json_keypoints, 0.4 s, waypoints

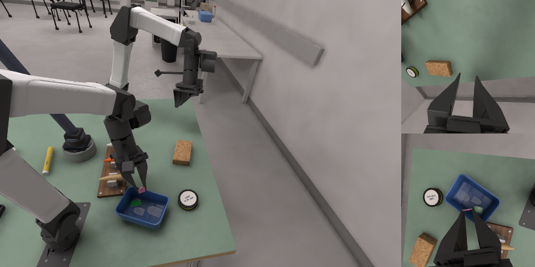R 245 -216 94, 23 -32 -92, -89 -46 -7, 18. L 347 169 125, -2 -28 -96, 42 87 -26, 32. Camera 325 -536 567, 14 75 -64, 99 -9 11
{"right": {"points": [217.1, -177.6, 203.9, 261.9, -207.1, 94.9, 228.5, -224.2, 92.3]}, "left": {"points": [349.1, 202.5, 239.7, 357.9, 191.3, 117.8, 336.1, 146.0, 131.5]}}

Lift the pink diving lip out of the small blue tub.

{"right": {"points": [183.6, -152.7, 206.0, 241.7, -173.5, 101.4, 218.5, -201.8, 100.5]}, "left": {"points": [322.5, 126.4, 242.1, 324.2, 85.5, 126.3, 288.4, 54.8, 148.4]}}
